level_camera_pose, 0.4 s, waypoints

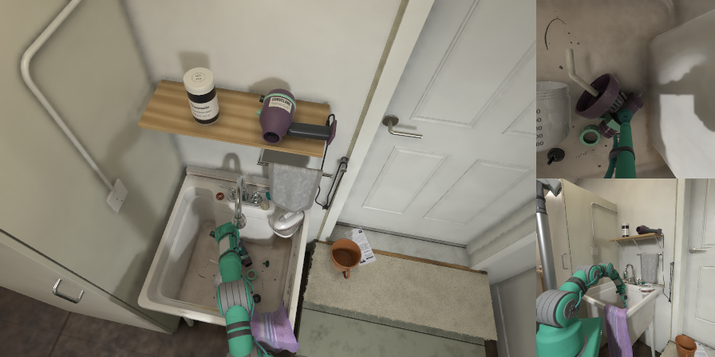R -112 1611 564, 15 98 10, 12 -12 99, 40. Camera 1661, 1 85 53, 100 -1 0
R472903391515598510512488599040

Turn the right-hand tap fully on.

R477868386516588545519452586040
